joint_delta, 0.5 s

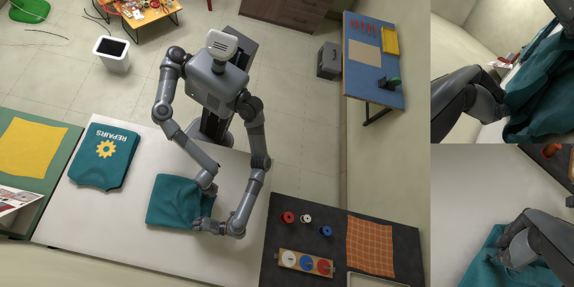R joints 90 -4 -85 64 95 -64 -22, 446 250 50, 10 -37 -92, -25 89 -38, 0, tips 14 34 123, 24 48 124, 6 52 125, -13 48 121. L joints 21 44 1 72 112 -73 -90, 624 321 52, 40 -47 -79, -21 79 -58, 2, tips 16 -36 124, 24 -54 125, 6 -55 126, -13 -47 121. Torso joints 621. Base. Camera 727 311 1324, -38 -12 -92, -56 82 13

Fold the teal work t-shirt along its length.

R472534500533494532490500t509541478i498476486m500486492r500500500 L500506464535453539544498t508458476i498526487m500517491r500500500 B500500500
